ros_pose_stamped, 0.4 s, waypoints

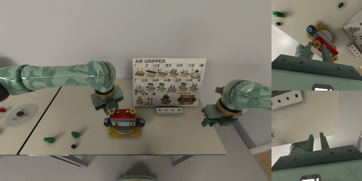R 338 -321 142, 0 0 -100, 1 -100 0, 23. L 385 107 178, 1 0 -100, 48 -88 0, 34. Base. Head 0 48. Camera 131 0 593, 67 0 -74, 0 -100 0
right_pose: {position: {x: 0.3385, y: -0.3213, z: 0.1419}, orientation: {x: 1.000, y: 0.004, z: 0.001, w: 0.000}}
right_gripper: {position: 0.0225}
left_pose: {position: {x: 0.3849, y: 0.1068, z: 0.1783}, orientation: {x: -0.969, y: -0.248, z: -0.003, w: 0.000}}
left_gripper: {position: 0.0339}
base: {forward: 0.0000, left: 0.0000, turn_left: 0.000}
head: {pan: -0.001, tilt: 0.837}

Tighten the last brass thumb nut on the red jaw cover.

right_pose: {position: {x: 0.3385, y: -0.3212, z: 0.1419}, orientation: {x: 1.000, y: 0.003, z: 0.000, w: -0.001}}
left_pose: {position: {x: 0.3841, y: 0.1080, z: 0.1785}, orientation: {x: -0.763, y: -0.646, z: -0.003, w: 0.001}}
